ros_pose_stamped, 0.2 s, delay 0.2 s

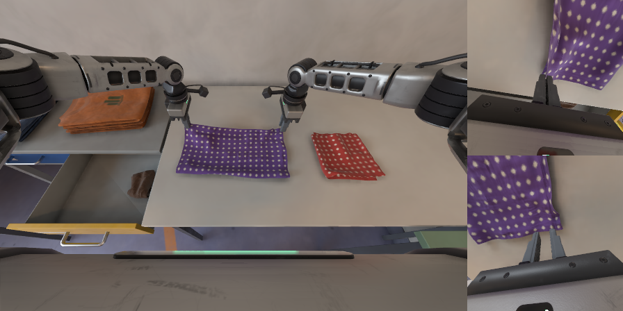R 536 -188 870, 0 0 -100, 100 -1 0, 19. L 543 178 872, 1 0 -100, -100 3 -1, 2. Base. Head 0 57. Camera 109 0 1327, 54 0 -84, 0 -100 0
right_pose: {position: {x: 0.5362, y: -0.1881, z: 0.8698}, orientation: {x: -0.711, y: -0.703, z: 0.000, w: 0.000}}
right_gripper: {position: 0.0193}
left_pose: {position: {x: 0.5430, y: 0.1779, z: 0.8719}, orientation: {x: -0.696, y: 0.718, z: -0.002, w: 0.002}}
left_gripper: {position: 0.0018}
base: {forward: 0.0000, left: 0.0000, turn_left: 0.000}
head: {pan: 0.001, tilt: 1.001}

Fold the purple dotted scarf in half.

right_pose: {position: {x: 0.5558, y: -0.1885, z: 0.8541}, orientation: {x: -0.711, y: -0.703, z: 0.000, w: 0.000}}
right_gripper: {position: 0.0418}
left_pose: {position: {x: 0.5431, y: 0.1779, z: 0.8719}, orientation: {x: -0.696, y: 0.718, z: -0.002, w: 0.001}}
left_gripper: {position: 0.0031}
